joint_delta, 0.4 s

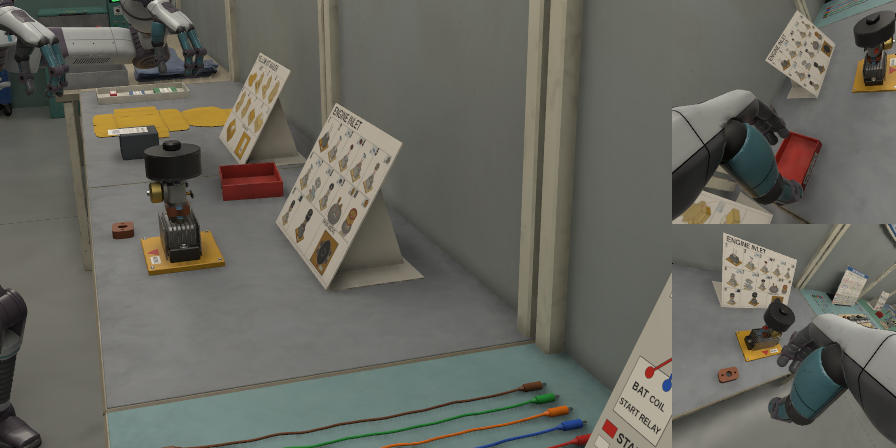R joints 130 42 -72 128 -108 101 -100, 608 -64 334, 0 0 -100, 100 0 0, 50, tips 21 23 153, 34 93 155, 9 94 154. L joints 93 74 -33 127 74 -94 44, 607 360 314, 0 0 -100, -100 0 0, 70, tips 21 -13 153, 34 -103 155, 9 -103 154. Torso joints 384. Base. Camera 2097 -1324 628, -50 81 -31, 86 52 -3

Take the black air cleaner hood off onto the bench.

R499500500499500499499501t500500500i500500500m500500500 L500499499499499499500501t500500500i500500500m500500500 B523452542
